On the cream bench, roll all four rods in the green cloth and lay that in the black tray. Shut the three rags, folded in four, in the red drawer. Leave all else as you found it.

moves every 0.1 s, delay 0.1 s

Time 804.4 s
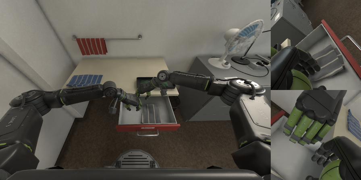C549 R516627343497600500400497499032t515523624i521570625m504570625r487571622l472572609e598562301 L498627321503600504400503496032t515477624i521430625m504430625r487430622l472428609e403573296 E500549

R520489497e514495491 L482487499499499500500
R517491497499501501500e512495492 L484490500498499500500
R513493498e509496494 L488493500
R509496499e506499496 L491495500e493494496
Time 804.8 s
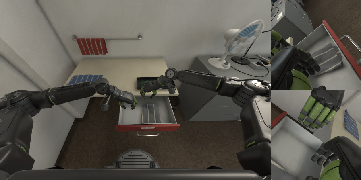C549 R524622342496600500400496501032t515523624i521570625m504570625r487571622l472572609e605559297 L491622321503600502400503495032t515477624i521430625m504430625r487430622l472428609e396569292 E500549

R504497499e502500498 L495496499
hold
hold
R500499499
hold
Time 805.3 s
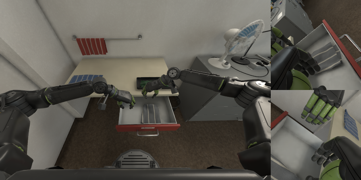C549 R526622342496600500400496501032t515523624i521570625m504570625r487571622l472572609e606559296 L489622321503600502400503495032t515477624i521430625m504430625r487430622l472428609e394568291 E500549

hold
L501499499
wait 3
R501499500 L503503498
R502499500 L507507498
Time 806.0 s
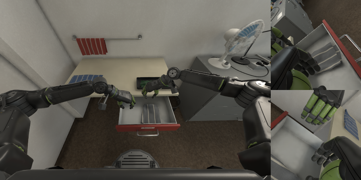C549 R526622342496600500400496501032t515523624i521570625m504570625r487571622l472572609e606558296 L489622321503600502400503495032t515477624i521430625m504430625r487430622l472428609e395568291 E500549

R504498500 L511511497
R506498501501501499500 L515515496501501500500
R507498502 L518519496
R507498502 L520522496501501500500
